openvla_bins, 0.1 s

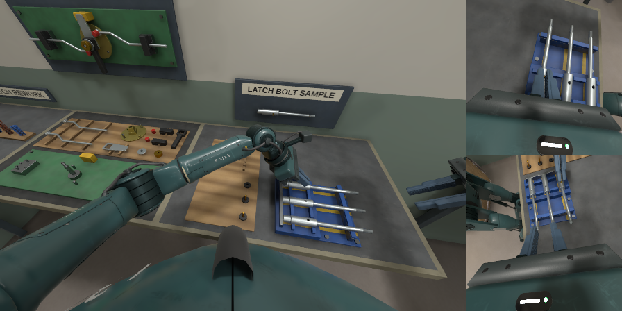R 406 92 387, -71 40 58, 16 -71 68, 26. L 215 75 532, 71 57 42, -17 71 -69, 5. Base. Camera 494, 0 -70 -72

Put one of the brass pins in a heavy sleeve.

128 128 128 128 128 128 60 128 128 129 128 128 128 1 128 128 128
